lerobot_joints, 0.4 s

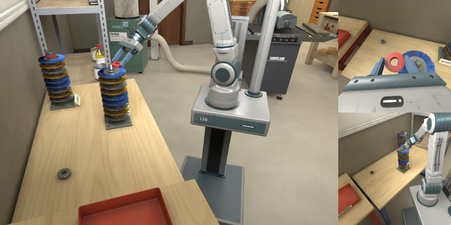R joints 102 10 6 121 69 46 67, 164 -481 362, 65 -41 -64, -54 -84 0, 57. Torso joints 509. Base. Camera 1102 27 730, -82 -23 -52, -28 96 1
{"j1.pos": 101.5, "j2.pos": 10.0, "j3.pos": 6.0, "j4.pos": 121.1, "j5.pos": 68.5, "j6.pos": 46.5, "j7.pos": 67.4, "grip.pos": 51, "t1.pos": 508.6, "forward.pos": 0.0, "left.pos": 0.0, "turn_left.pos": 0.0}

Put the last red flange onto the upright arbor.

{"j1.pos": 104.4, "j2.pos": 16.9, "j3.pos": 5.5, "j4.pos": 110.9, "j5.pos": 64.7, "j6.pos": 48.1, "j7.pos": 71.3, "grip.pos": 42, "t1.pos": 508.5, "forward.pos": 0.1, "left.pos": 0.0, "turn_left.pos": 0.0}
